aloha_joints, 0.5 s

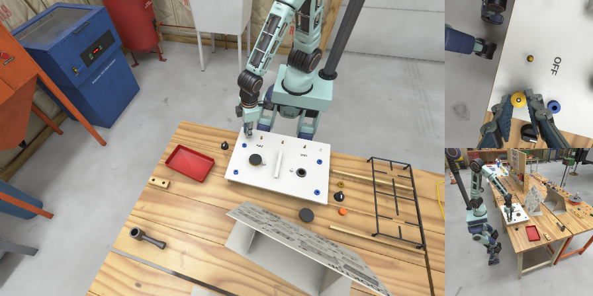R joints 28 13 -1 131 0 36 -150, 335 -168 946, -1 0 -100, 85 52 -1, 23. Torso joints 371. Base. Camera 934 -41 1717, -52 -22 -82, -31 95 -6
[0.481, 0.229, -0.021, 2.281, -0.001, 0.636, -2.620, 0.17, 0.371, 0.000, 0.000, 0.000]

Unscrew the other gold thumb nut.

[0.511, 0.234, 0.012, 2.276, -0.009, 0.645, -2.794, 0.27, 0.371, 0.000, 0.000, 0.000]
